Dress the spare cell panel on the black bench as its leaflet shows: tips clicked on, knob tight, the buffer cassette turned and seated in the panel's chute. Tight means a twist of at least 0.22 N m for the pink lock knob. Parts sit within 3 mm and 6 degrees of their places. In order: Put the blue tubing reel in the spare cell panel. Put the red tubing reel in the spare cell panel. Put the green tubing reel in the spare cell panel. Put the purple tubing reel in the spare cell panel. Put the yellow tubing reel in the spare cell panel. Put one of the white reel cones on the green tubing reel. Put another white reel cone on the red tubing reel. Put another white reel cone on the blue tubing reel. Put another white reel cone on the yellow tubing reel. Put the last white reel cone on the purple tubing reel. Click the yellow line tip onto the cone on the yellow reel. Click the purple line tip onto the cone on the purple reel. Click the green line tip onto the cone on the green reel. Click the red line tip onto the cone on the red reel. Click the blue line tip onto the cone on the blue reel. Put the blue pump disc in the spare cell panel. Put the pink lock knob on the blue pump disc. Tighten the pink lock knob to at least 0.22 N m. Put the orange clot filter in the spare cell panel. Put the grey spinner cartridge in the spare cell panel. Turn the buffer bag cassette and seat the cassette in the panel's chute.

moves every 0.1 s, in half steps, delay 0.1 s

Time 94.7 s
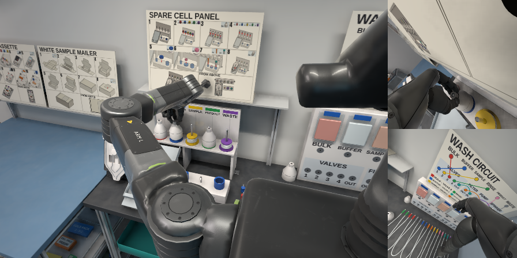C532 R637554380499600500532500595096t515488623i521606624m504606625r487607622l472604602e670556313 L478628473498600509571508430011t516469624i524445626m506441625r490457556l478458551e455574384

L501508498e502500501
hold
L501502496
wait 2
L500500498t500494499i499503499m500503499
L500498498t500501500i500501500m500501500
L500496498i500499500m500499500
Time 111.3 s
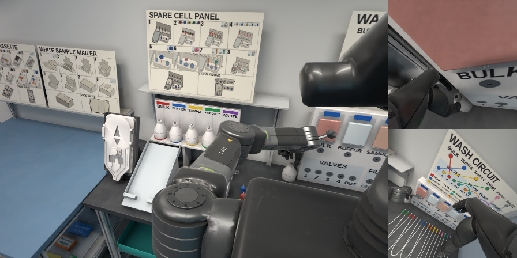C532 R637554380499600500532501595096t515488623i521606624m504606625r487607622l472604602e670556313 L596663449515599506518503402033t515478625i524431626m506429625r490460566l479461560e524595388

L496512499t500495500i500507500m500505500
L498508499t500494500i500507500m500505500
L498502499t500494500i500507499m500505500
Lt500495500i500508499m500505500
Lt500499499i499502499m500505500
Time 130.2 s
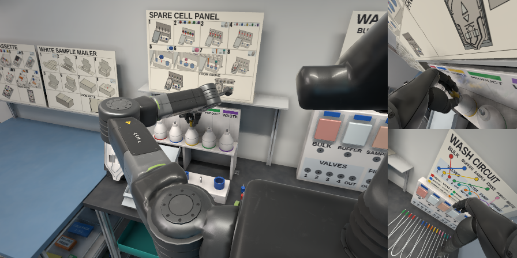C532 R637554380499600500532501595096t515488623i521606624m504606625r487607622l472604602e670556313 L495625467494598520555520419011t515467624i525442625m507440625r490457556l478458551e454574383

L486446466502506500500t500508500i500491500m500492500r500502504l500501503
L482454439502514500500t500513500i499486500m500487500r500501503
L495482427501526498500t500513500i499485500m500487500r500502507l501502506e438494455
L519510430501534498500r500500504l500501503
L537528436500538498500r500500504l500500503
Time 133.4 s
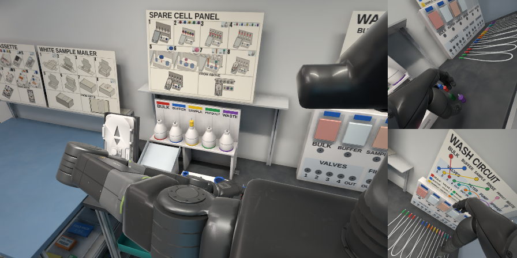C532 R637554380499600500532500595096t515488623i521606624m504606625r487607622l472604602e670556313 L534669397529595506426527439044t515483624i524424625m507424625r490460566l479461559e433593365

hold
hold
L504510499t500495500i500504500m499505500
L508522500501498498500
L511534502t500495500i500504500m500505500
L513540501t500495500i500504500m500505500e519530510
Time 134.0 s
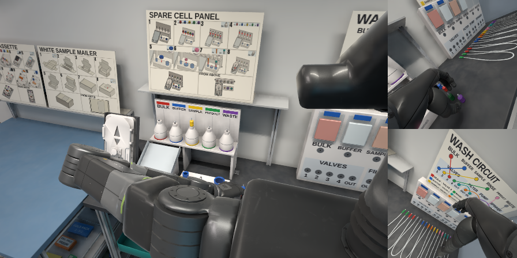C532 R637554380499600500532500595096t515488623i521606624m504606625r487607622l472604602e670556313 L535672397530595507426528439036t515479624i524427625m506428625r490460566l479461559e434594366

L511536502t500496500i500504500m500505500
L508530498t500496500i500504500m500505500
L502520500t500495500i500504500m500505500
L501512498t500495500i500504500m500505500
Lt500495500i500504500m500505500
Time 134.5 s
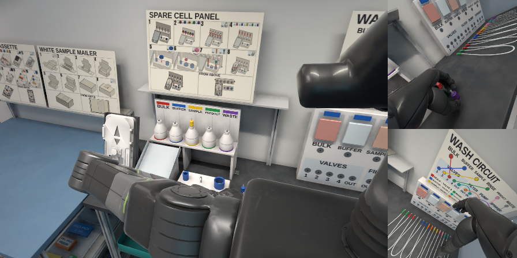C532 R637554380499600500532501595096t515488623i521606624m504606625r487607622l472604602e670556313 L536680398530595507426528438023t515472625i524433625m506436625r490460566l479461559e437600367

Lt500495500i500504500m500505500
Lt500495500i500504500m500505500
Lt500495500i500504500m500505500
Lt500500499i500504501m500501500
Lt500500499i500504500m500500499
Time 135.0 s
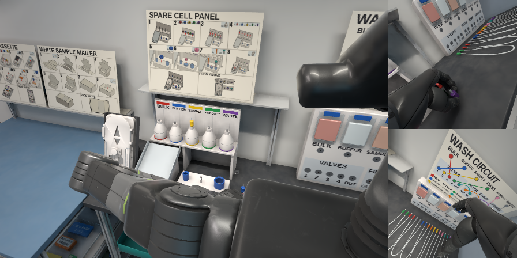C532 R637554380499600500532501595096t515488623i521606624m504606625r487607622l472604602e670556313 L537680398530595507426528439012t515467625i524439625m506441626r490460566l479461559e438601367

Li500505500
Li500507500
Li500501500m500501500
L499482502500498502500t500494498i499502498m500503499r500500499l500500499
L499452506500494502500t501492498i499501498r500500497l501500497
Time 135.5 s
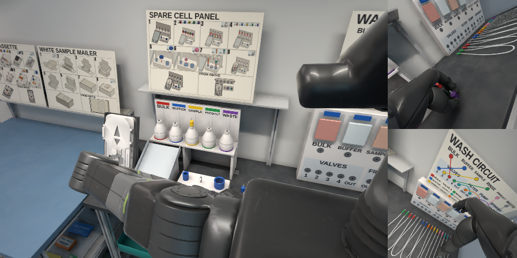C532 R637554380499600500532501595096t515488623i521606624m504606625r487607622l472604602e670556313 L536679398530595508426528438011t515468624i524443626m506441625r490460566l479461559e437600367

L498428517498486500500
L497420531498474500500i499503499r500500497l501499497
L494424545497464503500t500493498m500504498r500500497l501499497
L492430547497460503500e505468513
L493430549497460503500r500500497l500500498
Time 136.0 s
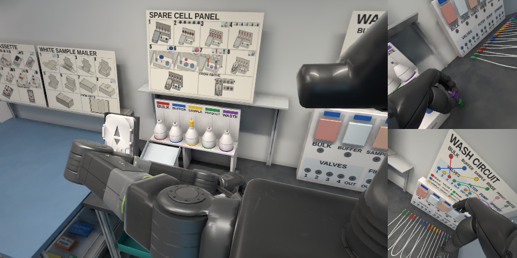C532 R637554380499600500532500595096t515488623i521606624m504606625r487607622l472604602e670556313 L535661406526596512442526422009t515466624i524443625m506442625r490460561l479460555e436591369

L493432549497460503500m500503499r500500497l500500498
L495434548497460503500
L495434550499460502500
L495436550499460502500r500499498l500499499
L495438550497460503500t500492498i499504499m499504498
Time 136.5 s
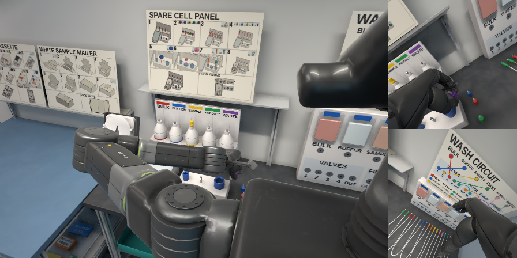C532 R637554380499600500532500595096t515488623i521606624m504606625r487607622l472604602e670556313 L533647418520596517469523408009t515466624i524443625m506442625r490460558l479460553e439587372

L495442550497460503500t500494498i500503499e536474533
L495446550497460503500t500493498r499499499l500499499
L495450548499460502500t500492498i499504499
L495452550499460502500t500493498i499503499m500503499r499498499
L495454548497460503500t500492498
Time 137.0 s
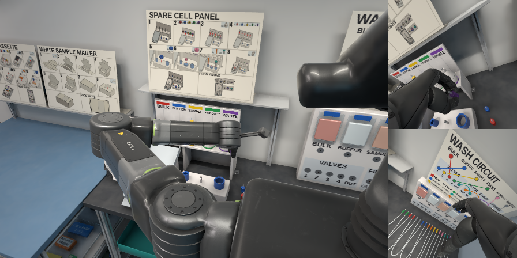C532 R637554380499600500532501595096t515488623i521606624m504606625r487607622l472604602e670556313 L532634431512597520502520402008t515466624i524443625m506442624r490458556l478459551e448582380

L493456549497460503500t500494498
L493458549499460502500
L493458551499460502500e553478527
L493460551497460503500e557476526
L493460551497460503500
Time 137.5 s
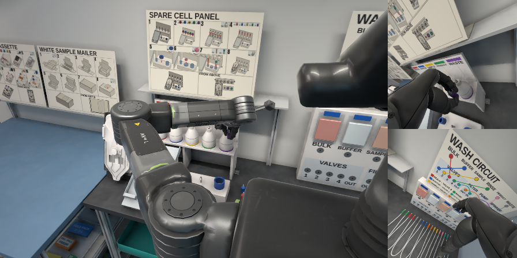C532 R637554380499600500532500595096t515488623i521606624m504606625r487607622l472604602e670556313 L530624444504598519535517408009t515466624i524443625m506442625r490457556l478458551e460578387

L497474548499464502500
L501492549500474502500
L503504538500486502500
L503504520500494502500
hold
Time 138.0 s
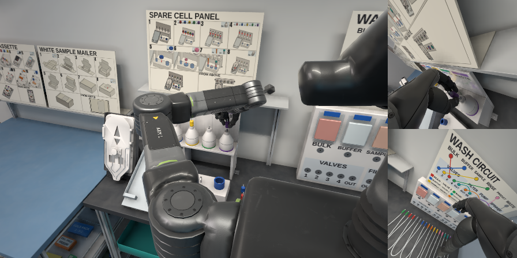C532 R637554380499600500532501595096t515488623i521606624m504606625r487607622l472604602e670556313 L529620456497598518555516418009t515466624i524443625m506442625r490457556l478458551e472576391

hold
hold
L498498499
hold
L500502500500500502500
L500506500502500508500
